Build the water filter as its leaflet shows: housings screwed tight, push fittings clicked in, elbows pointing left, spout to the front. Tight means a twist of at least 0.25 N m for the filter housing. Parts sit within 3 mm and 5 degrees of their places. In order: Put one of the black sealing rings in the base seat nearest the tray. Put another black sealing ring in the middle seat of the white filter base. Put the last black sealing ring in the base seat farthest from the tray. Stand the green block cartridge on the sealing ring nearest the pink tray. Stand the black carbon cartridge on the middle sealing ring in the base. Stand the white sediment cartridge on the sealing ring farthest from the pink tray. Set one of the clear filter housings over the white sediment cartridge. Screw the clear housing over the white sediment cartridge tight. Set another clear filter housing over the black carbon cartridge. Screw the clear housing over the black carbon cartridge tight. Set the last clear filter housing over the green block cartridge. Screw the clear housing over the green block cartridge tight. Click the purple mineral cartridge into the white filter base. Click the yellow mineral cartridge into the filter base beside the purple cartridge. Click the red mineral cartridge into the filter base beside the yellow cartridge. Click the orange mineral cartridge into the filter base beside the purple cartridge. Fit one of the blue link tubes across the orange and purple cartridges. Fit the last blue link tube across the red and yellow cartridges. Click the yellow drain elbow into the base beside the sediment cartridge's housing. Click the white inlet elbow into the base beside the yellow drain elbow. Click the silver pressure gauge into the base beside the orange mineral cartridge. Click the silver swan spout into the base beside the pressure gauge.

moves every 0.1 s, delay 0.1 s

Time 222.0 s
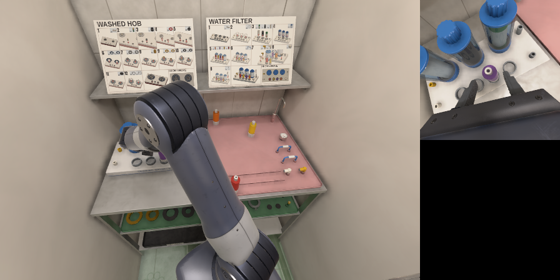C545 R443641378507582557599501488060e489540299

R534486506498502500500
R544493516498503500500
R548498520498503501500
R550500523498503501500
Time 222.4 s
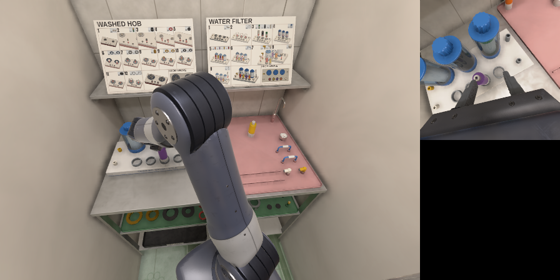C545 R458636382508583555599500485060e498536299

R551501524498504500500
R549503524498504500500
R548504524498503500500
R549503525499503500500
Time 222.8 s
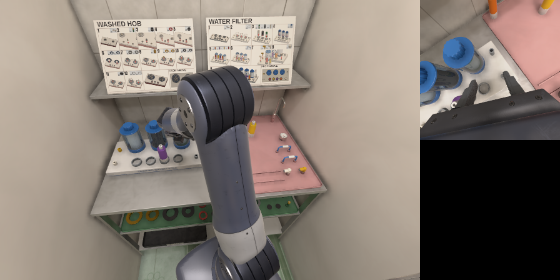C545 R477637391510585552598501480060e504536302

R550503525499503500500
R549503524498503500500
R549503524498503500500
R549503525498503500500
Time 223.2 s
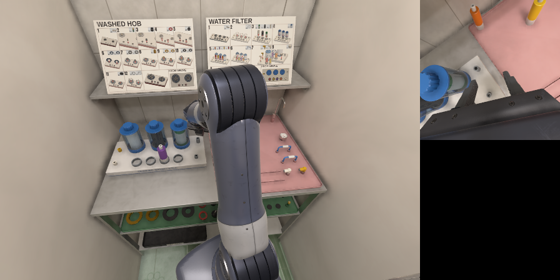C545 R498638402512586549597501476060e511537308

R549503525499504500500
R548503524499504500500
R548503523498503500500
R549503524498503501500
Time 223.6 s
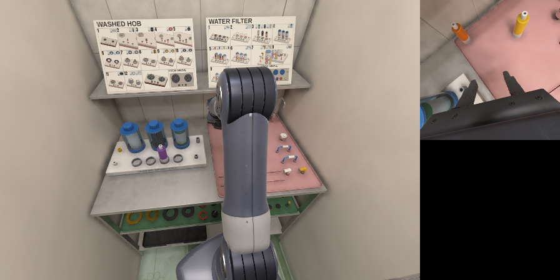C545 R522640414514588546596500470060e520542319

R549504524499503501500
R548505525499503500500
R548505525498503500500
R547506525499503500500
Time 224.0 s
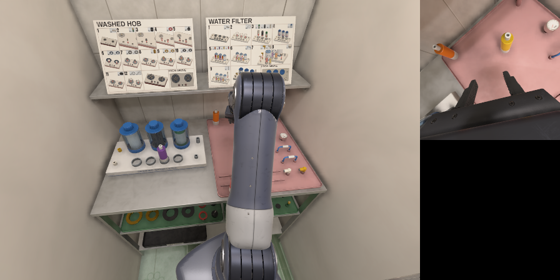C545 R541642423515589543594500467060e527547326

R545508524499503500500
R537512521499502500500
R527514518500502500500
R516513512500501500500
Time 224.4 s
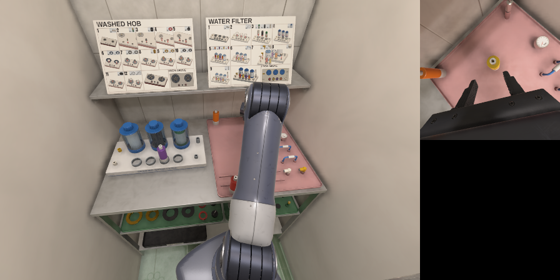C545 R560646434516590540593500463060e536558335

R508510507
R503505503
hold
R500499499
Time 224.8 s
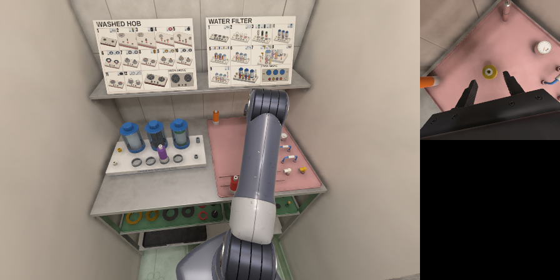C545 R565651438516590539593500463060e539564340

hold
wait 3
R498498498
hold
hold
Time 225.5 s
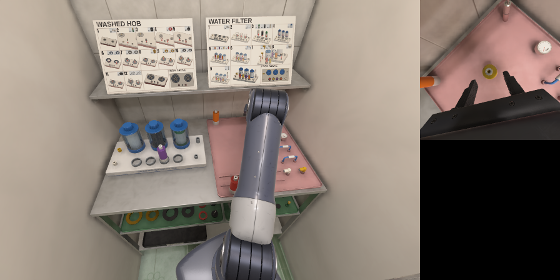C545 R565651438516590540593500463060e538563339

hold
R502510503
R504520507
R505527511
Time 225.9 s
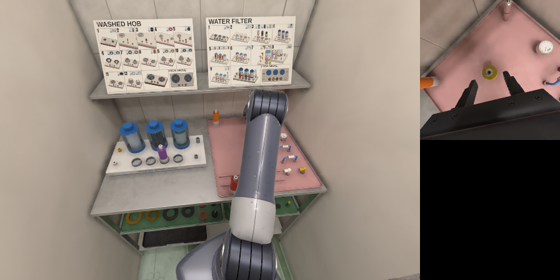C545 R565654439516590540593500463060e539564340

R505528512
R504523509
R502514505
R501506502
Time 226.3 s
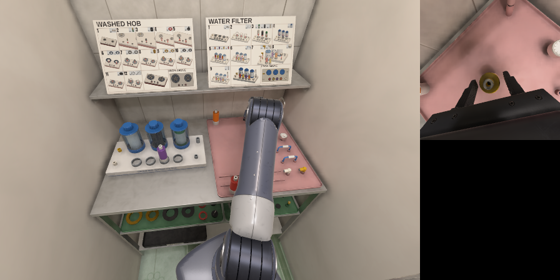C545 R567665444516590540593500463060e540574346

hold
hold
hold
R499498499500500500469
hold
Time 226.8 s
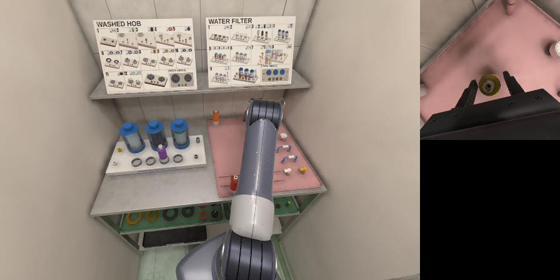C545 R567666444516590540593500463057e541576347

R500499499
hold
hold
hold
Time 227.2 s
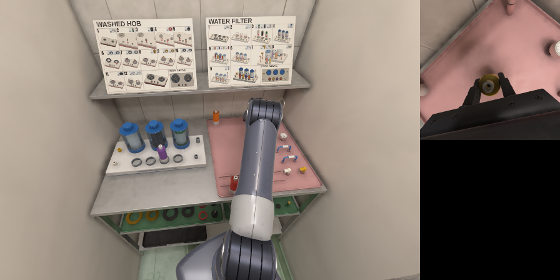C545 R567666444516590540593500463039e541576347

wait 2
R499489498
R496478496
R485472489
R473473481499500501500
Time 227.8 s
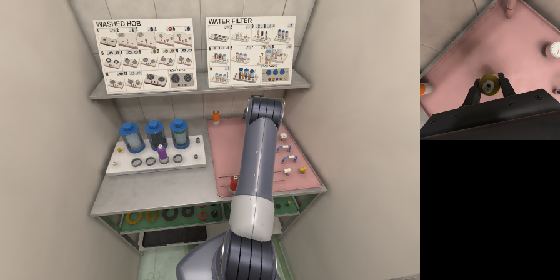C545 R566660443516590540593500462039e540573345

R464476474
R458482470498500500500
R456487469
R456489469498500501500
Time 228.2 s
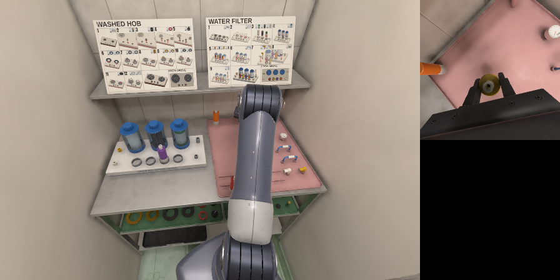C545 R547651430516591538593500462039e530556335

R455490469
R455491469498500501500
R455493468498500501500
R455494469
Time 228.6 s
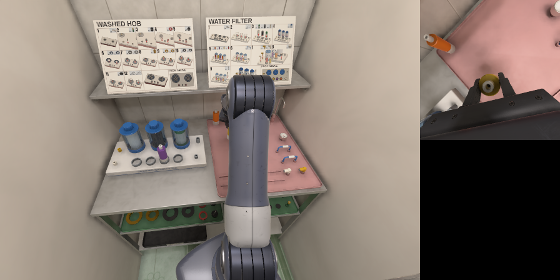C545 R527648417514592536593500462039e521547326

R455493469499500501500
R455493469498500501500
R455494469
R455494469498500501500
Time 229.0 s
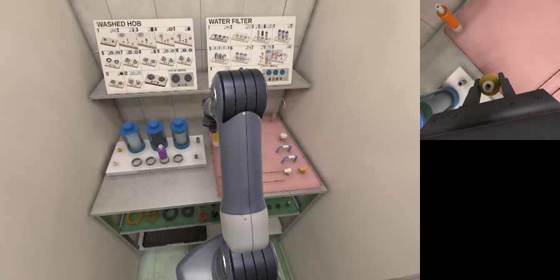C545 R509645405514593534593500462039e515543319

R456494469
R455494468
R455494469499500501500
R456494469498500501500
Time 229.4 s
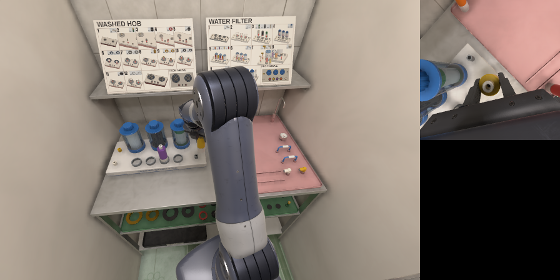C545 R489643392513594533593500462039e507539311

R455494470
R454495470498500501500
R453495472
R453496475
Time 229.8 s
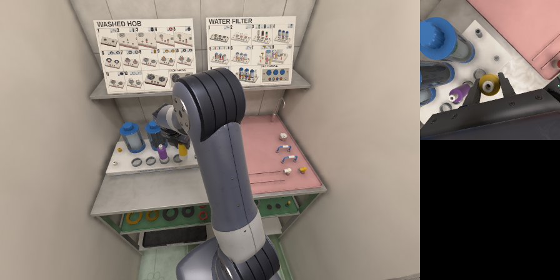C545 R469641379512594530593500462039e501537304

R451497478
R450498482
R449500490
R449502500502499500500
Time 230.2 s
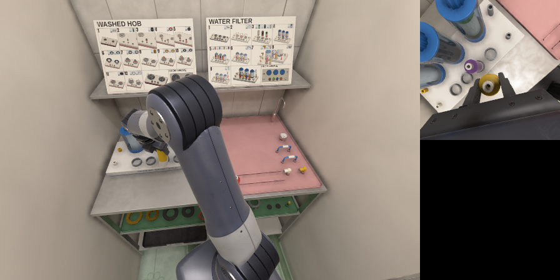C545 R444640370512595530593500462039e488541302

R455506515504500499500
R464509528506500498500
R477514532506500499500
R487516527505500499500
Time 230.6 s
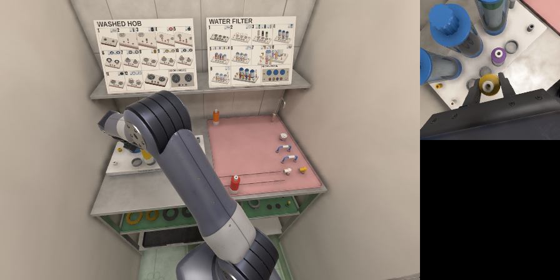C545 R429644378514592536593500462039e478549307

R495515518
R499512509
R501506503
R501501500501500500500
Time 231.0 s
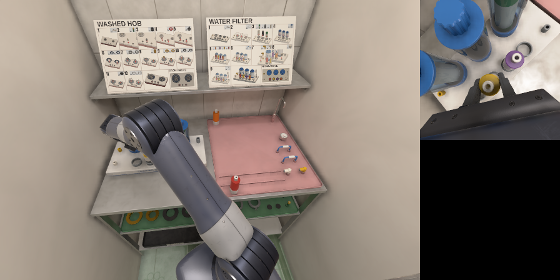C545 R426650385515591539592500462039e473557313

hold
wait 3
R502498499
R503498500
hold
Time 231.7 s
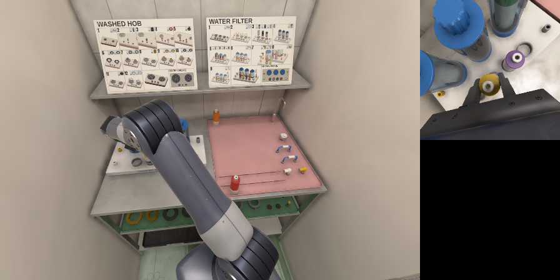C545 R426650385516591539592501462039e472557313

hold
hold
R502504499
R502509499
R502510499
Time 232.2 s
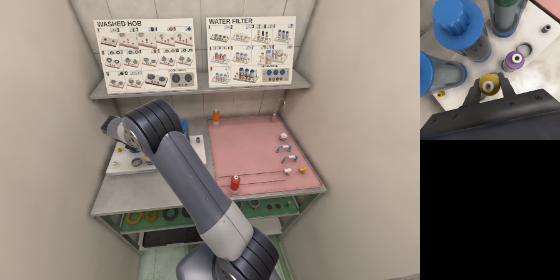C545 R426651385516591539592501462039e472557313

R502509499
R501508499
R501507500
R501507500
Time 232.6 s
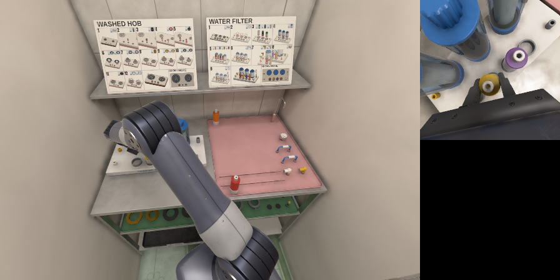C545 R426656385515591539592501462039e471559314

R502506499
R501506499
hold
R501501499
R502497499
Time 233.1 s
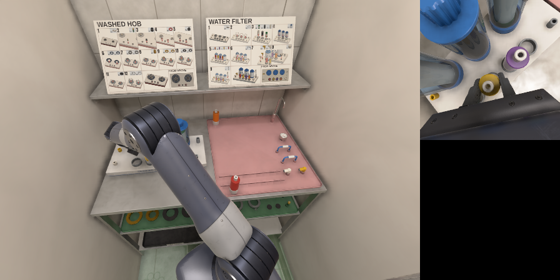C545 R426657386516591540592501462039e470560315

R502496499
hold
hold
R501497499500499500517
hold
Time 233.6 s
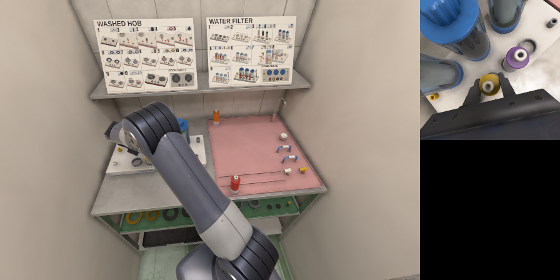C545 R427657385515591539592501462039e471559314

hold
hold
hold
hold
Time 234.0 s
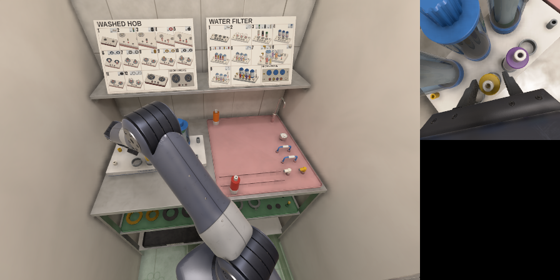C545 R426656385515591540593501463056e471559314

R500491496500500500504
R499484493
R498481492
R499482492
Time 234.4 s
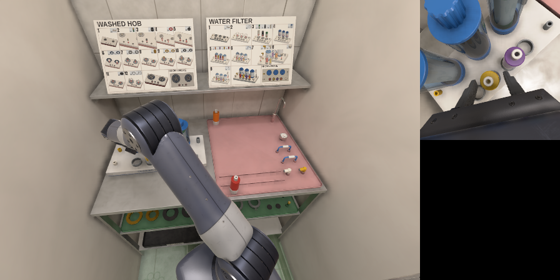C545 R426652384515591540593501463060e472557313

R498480492
R498479490
R498474488
R501470486
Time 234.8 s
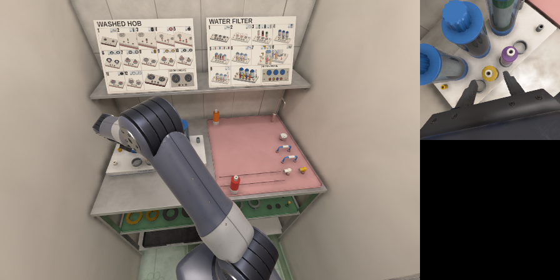C545 R424643380515591540593501463060e474553309

R513474484498500501500
R527482483496500502500
R541491485495500502500
R550498486495501502500
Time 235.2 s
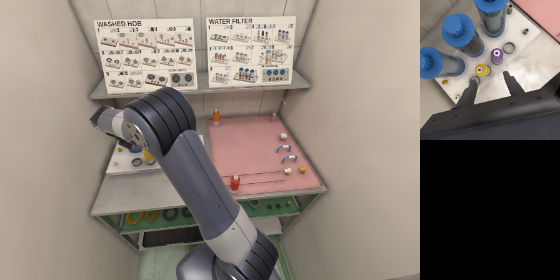C545 R431634373513592536593501463060e481545303

R554501486494501502500
R555502485494500502500
R553503486494500502500
R554503486494500502500
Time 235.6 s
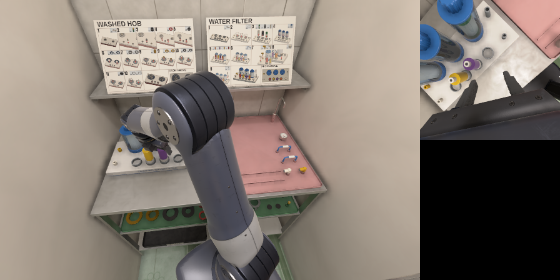C545 R457635366510596528593501462060e499535296

R554504487494500502500
R554504487494500502500
R553504487494500502500
R553504487494500502500
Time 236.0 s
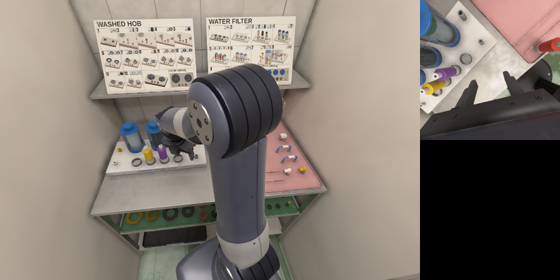C545 R481637360506598519593501463060e511530290

R553505487494500501500
R553505487494500501500
R553506487494500502500
R553507487494501502500
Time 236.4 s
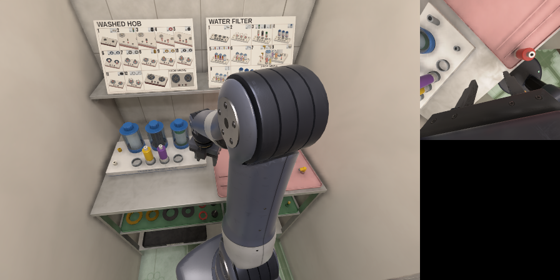C545 R501639355503599511593501463060e517529286

R552508487494501501500
R549510488495500501500
R542514490496500501500
R532518493496500500500
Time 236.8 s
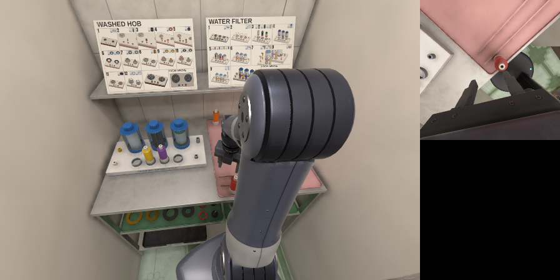C545 R523643349500600504593501462060e522528284

R518518497
R507514499
R502507499500500500500
hold
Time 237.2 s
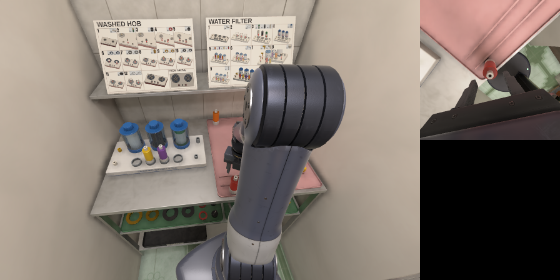C545 R530650348500600501593501462060e525530290

hold
R500500500
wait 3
R500500500
R499501501
hold
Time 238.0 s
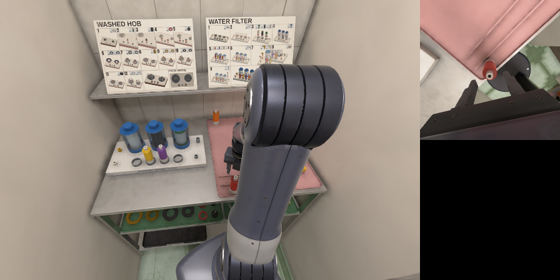C545 R530651348500600501593501462060e525530291

hold
hold
R500510499
R500522499
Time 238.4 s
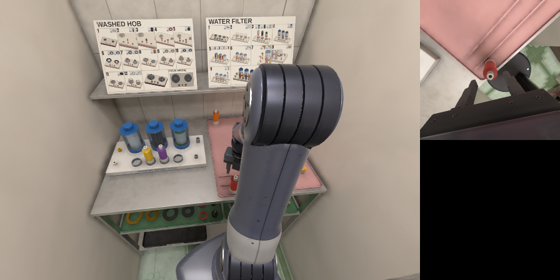C545 R529652348500600501593501462060e525530293

R500530500
R500531500
R500524499
R500515499
